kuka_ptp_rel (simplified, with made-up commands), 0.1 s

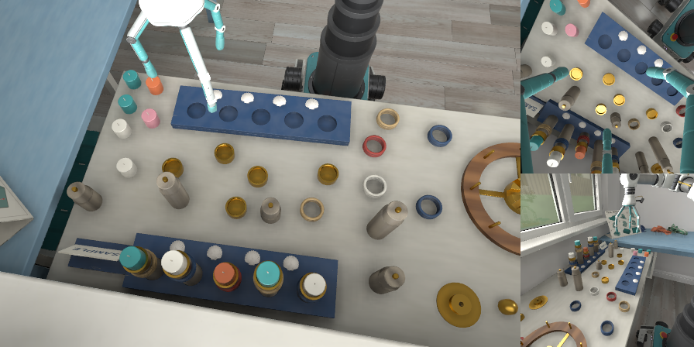R joints 139 71 -123 114 -75 93 124, 429 -311 259, -1 0 -100, -9 100 0, 134, tips 0 -73 200, 64 37 200, -64 37 200. Torso joints 262. Base. Camera 812 -128 779, -38 -8 -92, -14 99 -3

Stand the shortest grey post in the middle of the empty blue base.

PTP_REL {A1 -1.90, A2 -2.53, A3 0.26, A4 -1.38, A5 0.05, A6 -1.93, A7 -0.83}
GRIP(114.7)
SET_thumb({thumb_x 0.0, thumb_y 3.8, thumb_z 0.0})
SET_index({index_x -2.9, index_y -1.8, index_z 0.0})
SET_middle({middle_x 3.5, middle_y -2.2, middle_z 0.0})
